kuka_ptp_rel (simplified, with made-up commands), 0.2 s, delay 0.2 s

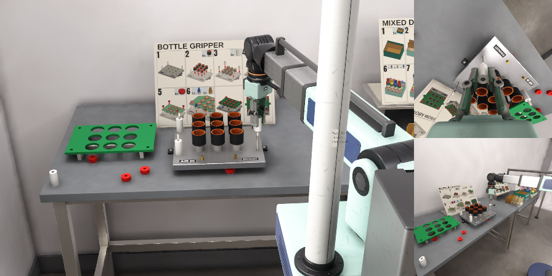R joints -17 92 103 103 0 -92 153, 687 197 148, 0 0 -100, -69 72 0, 20. Torso joints 698. Camera -847 385 923, 88 -2 -48, -4 -100 -3

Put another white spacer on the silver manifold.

PTP_REL {A1 -0.01, A2 -0.34, A3 -0.3, A4 -0.3, A5 0.00, A6 0.34, A7 0.01}
GRIP(9.5)
